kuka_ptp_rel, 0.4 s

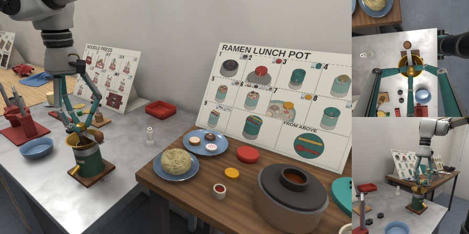R joints 85 19 -113 134 69 -76 -26, 318 46 165, 0 0 -100, -82 58 0, 18, tips 0 -15 199, 16 7 199, -12 8 199. Torso joints 486. Camera 84 -437 441, 72 51 -47, 58 -81 0

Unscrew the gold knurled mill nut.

PTP_REL {A1 4.52, A2 -1.32, A3 -3.84, A4 0.08, A5 1.13, A6 5.02, A7 -44.10}
GRIP(3.7)
SET_thumb({thumb_x 1.0, thumb_y -0.9, thumb_z 0.8})
SET_index({index_x -0.3, index_y 1.2, index_z -0.2})
SET_middle({middle_x -1.4, middle_y -0.3, middle_z 0.9})
